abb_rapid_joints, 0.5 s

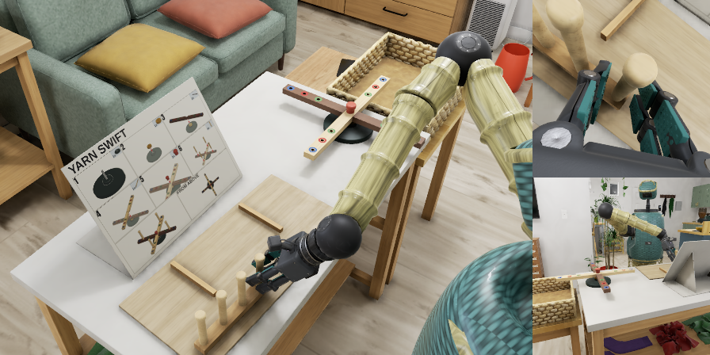R joints 111 18 72 135 52 61 91, 523 173 64, 49 43 -76, 66 -75 0, 36. Torso joints 493. Base. Camera -99 581 1051, 61 -41 -68, -55 -83 1
MoveAbsJ [111.4,18.5,71.8,135.3,52.2,61.3,91.1], vmax, fine, tool0;
g_MoveTo 35.8;
Set_torso [492.8];
Set_base [0.0,0.0,0.0];

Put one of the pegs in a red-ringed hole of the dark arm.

MoveAbsJ [111.3,18.5,71.8,135.2,52.4,61.1,91.1], vmax, fine, tool0;
g_MoveTo 7.8;
Set_base [0.1,0.0,0.0];
